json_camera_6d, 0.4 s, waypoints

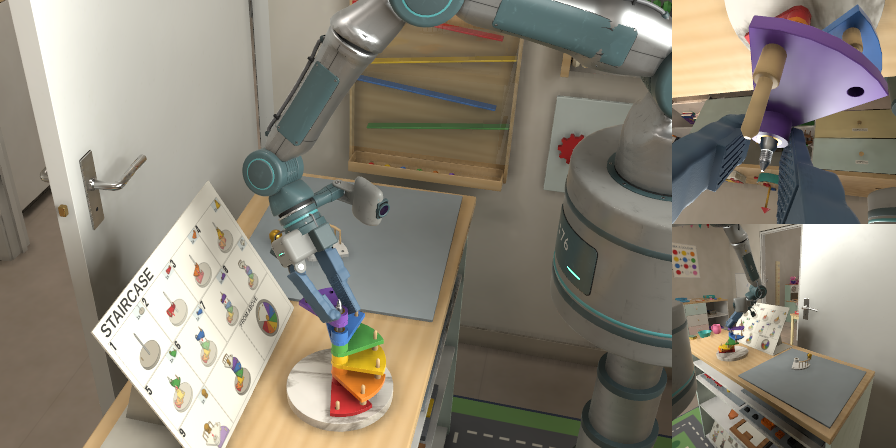R 19 132 1348, 47 88 1, 73 -40 55, 25. Base. Camera 1044, -1 -83 -56
{"arm": {"position": [0.019, 0.132, 1.348], "rotation": [-0.491, 0.253, 0.834, 0.731, -0.402, 0.552], "gripper": 0.025}, "base": [0.000, 0.000, 0.000]}

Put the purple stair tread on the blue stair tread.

{"arm": {"position": [0.019, 0.136, 1.350], "rotation": [-0.471, 0.241, 0.849, 0.755, -0.389, 0.529], "gripper": 0.000}, "base": [0.000, 0.000, 0.000]}
